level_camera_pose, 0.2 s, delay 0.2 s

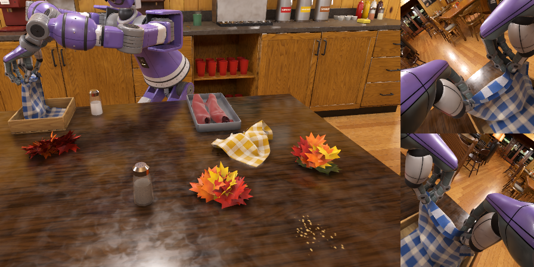R -652 318 1195, -2 100 -9, -89 -6 -45, 0, tips 16 42 122, 21 56 125, 4 57 124, -12 53 121. L -633 317 1090, -5 100 8, 100 6 -4, 1, tips 17 -42 123, 21 -57 125, 4 -59 125, -13 -53 121. Base. Camera 1258, 0 44 90, 100 0 0
R337579549498600491411494455000t500500500i500500500m500500500r500500500 L342579522495600508600506496001t500500500i500500500m500500500r500500500 B500500500

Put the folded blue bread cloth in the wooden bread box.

R334582548498600491411494455000t501515494i499489496m500496498 L339582522495600507600506496000t501484493i499512496m500504498
